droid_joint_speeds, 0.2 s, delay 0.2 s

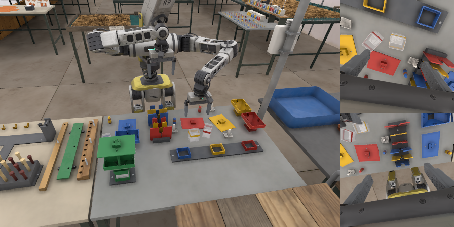R joints 114 17 -84 102 -65 97 -92, 342 -5 1172, 0 0 -100, 0 -100 0, 110. L joints 101 35 -108 91 99 -78 53, 484 159 998, 0 0 -100, -1 -100 0, 110. Torso joints 465. Base. Camera 1273 -194 1651, -76 20 -61, 23 97 3

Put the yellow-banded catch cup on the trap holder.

[0.00, 0.00, 0.00, 0.00, 0.00, 0.00, 0.00, 0.00, -0.24, -0.04, -0.06, -0.06, -0.18, 0.20, 0.02, 0.40, 0.000, 0.000, 0.000, 0.00]
